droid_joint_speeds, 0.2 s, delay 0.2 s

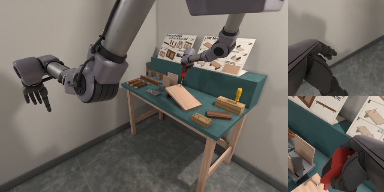R joints 12 25 55 -18 -45 96, 494 -607 254, 30 -2 -95, 17 -98 7, 35, tips 5 20 123, 22 68 125, 5 73 125, -12 43 56, -28 40 51. L joints 21 20 75 22 -60 -6, 593 423 334, 0 0 -100, -100 0 0, 96, tips 15 12 123, 26 -105 124, 5 -106 125, -16 -106 122, -40 -102 103. Torso joints 795. Base. Camera -154 489 669, 65 -60 -47, -70 -72 -4

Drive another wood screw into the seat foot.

[0.05, -0.01, -0.06, 0.02, 0.01, -0.06, 0.79, 0.000, 0.000, 0.000, 0.000, 0.000, 0.000, 0.000, 0.000, 0.000, 0.000, 0.000, 0.000, 0.000, 0.000, 0.000, 0.00, 0.00, 0.00, 0.00, 0.00, 0.00, 0.00, 0.000, 0.000, 0.000, 0.000, 0.000, 0.000, 0.000, 0.000, 0.000, 0.000, 0.000, 0.000, 0.000, 0.000, 0.000, 0.000, 0.000, 0.000, 0.00]
